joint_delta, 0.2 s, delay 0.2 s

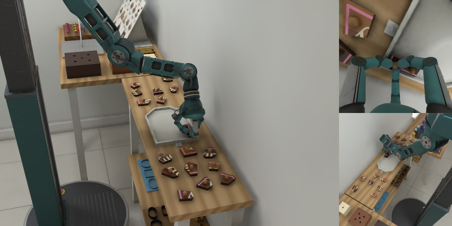R joints 25 29 55 -38 -71 -105, 490 -264 16, 0 0 -100, 3 100 0, 12, tips 0 -16 135, 12 7 136, -11 7 136. Torso joints 812. Base. Camera 80 -1349 856, 24 81 -54, 96 -27 3

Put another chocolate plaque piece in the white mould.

R513490573516465435515t500494501i508504501m492504501 B500500500
